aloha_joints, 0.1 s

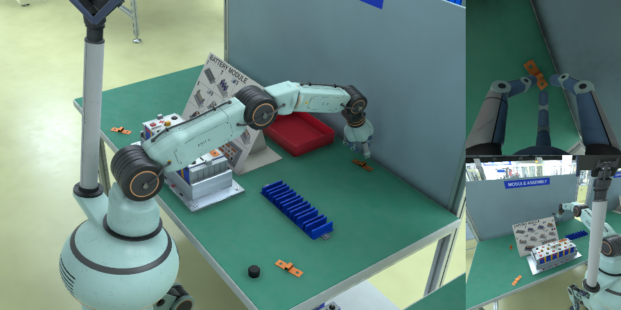R joints 6 57 39 9 50 42, 764 -57 70, 41 6 -91, 58 -79 20, 25, tips 0 -21 147, 18 10 147, -18 10 146. Torso joints 206. Base. Camera -502 -1191 1153, 45 70 -56, 84 -54 0
[0.105, 0.995, 0.681, 0.156, 0.880, 0.726, 0.18, 0.000, -0.021, 0.147, 0.018, 0.010, 0.147, -0.018, 0.010, 0.146, 0.206, 0.000, 0.000, 0.000]

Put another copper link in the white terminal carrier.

[0.104, 1.022, 0.682, 0.160, 0.840, 0.729, 0.18, 0.000, -0.021, 0.147, 0.018, 0.010, 0.147, -0.018, 0.010, 0.147, 0.206, 0.000, 0.000, 0.000]
